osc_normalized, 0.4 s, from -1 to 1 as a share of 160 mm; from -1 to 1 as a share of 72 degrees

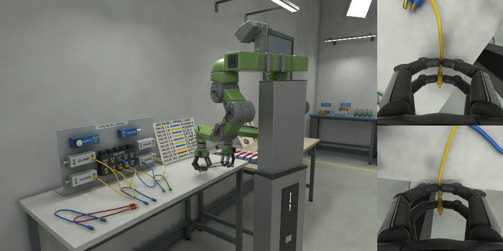R 319 -48 35, 0 0 -100, 39 -92 0, 0, tips 19 -8 132, 18 7 131, -18 11 130, -18 -12 130. L 364 129 35, -1 0 -100, -82 -58 1, 0, tips 18 9 131, 18 -7 130, -18 -12 130, -18 12 130. Base. Camera -878 1070 578, 82 -56 -16, -57 -82 -2

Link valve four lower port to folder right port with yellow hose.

[0.144, 0.006, 0.213, 0.000, 0.000, 0.000, 1.00, 0.000, 0.000, 0.000, 0.000, 0.000, 0.000, 0.000, 0.000, 0.000, 0.000, 0.000, 0.000, 0.131, -0.023, 0.211, 0.000, 0.000, 0.000, 0.99, 0.000, 0.000, 0.000, 0.000, 0.000, 0.000, 0.000, 0.000, 0.000, 0.000, 0.000, 0.000, 0.000, 0.000, 0.000]
